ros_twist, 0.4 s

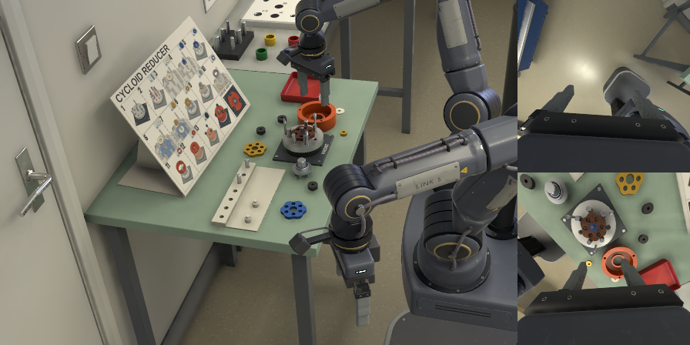R 454 -256 122, 0 0 -100, 86 -51 0, 64. L 202 461 200, 0 0 -100, 47 -88 0, 110. Base. Camera -10 1367 1186, 29 -74 -61, -95 -30 -9

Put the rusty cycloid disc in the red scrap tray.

right_twist: {linear: {x: 0.039, y: 0.141, z: -0.062}, angular: {x: 0.00, y: 0.00, z: 0.00}}
right_gripper: {position: 0.064}
left_twist: {linear: {x: 0.001, y: 0.001, z: -0.001}, angular: {x: 0.00, y: 0.00, z: 0.00}}
left_gripper: {position: 0.110}
cmd_vel: {linear: {x: 0.000, y: 0.000}, angular: {z: 0.000}}
